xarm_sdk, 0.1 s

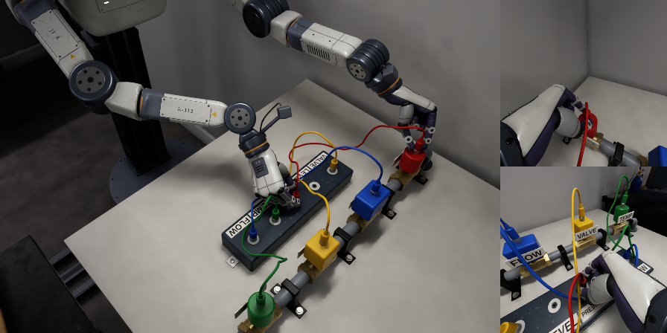R 773 51 76, 39 50 -77, 75 -66 -5, 2, tips 13 34 124, 17 59 126, 6 44 67, -10 42 59, -22 41 53. L 874 322 162, 51 -26 -82, -59 -80 -11, 5, tips 18 -34 124, 16 -61 127, 6 -45 62, -11 -43 56, -22 -42 51. Base. Camera 1125 -356 807, -51 39 -76, 61 79 0
right.set_servo_cartesian([773.5, 50.7, 75.9, -176.5, -39.2, 46.2])
right.set_gripper_position(22)
right.move_thumb(12.8, 34.0, 123.9)
right.move_index(17.4, 59.1, 125.6)
right.move_middle(6.4, 43.8, 66.8)
right.move_ring(-9.8, 41.8, 58.7)
right.move_little(-22.0, 40.5, 53.0)
left.set_servo_cartesian([873.9, 321.6, 162.4, -172.6, -34.1, -40.4])
left.set_gripper_position(41)
left.move_thumb(17.6, -33.6, 124.4)
left.move_index(15.9, -61.1, 127.1)
left.move_middle(6.4, -45.3, 62.4)
left.move_ring(-10.5, -43.4, 55.5)
left.move_little(-22.0, -42.0, 50.9)
base.move(0.0, 0.0, 0.0)

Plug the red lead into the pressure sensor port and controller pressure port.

right.set_servo_cartesian([772.6, 48.7, 71.6, -176.3, -38.9, 45.9])
right.set_gripper_position(150)
right.move_thumb(15.5, 23.7, 124.4)
right.move_index(15.2, 69.9, 125.1)
right.move_middle(5.9, 42.8, 73.3)
right.move_ring(-9.8, 39.9, 64.5)
right.move_little(-21.0, 38.8, 59.1)
left.set_servo_cartesian([874.4, 321.5, 160.5, -172.7, -34.0, -40.4])
left.set_gripper_position(112)
left.move_thumb(16.0, -25.6, 124.4)
left.move_index(15.0, -68.1, 125.6)
left.move_middle(6.4, -44.8, 64.9)
left.move_ring(-10.6, -42.6, 57.4)
left.move_little(-21.3, -40.9, 52.4)
base.move(0.0, 0.1, 0.0)
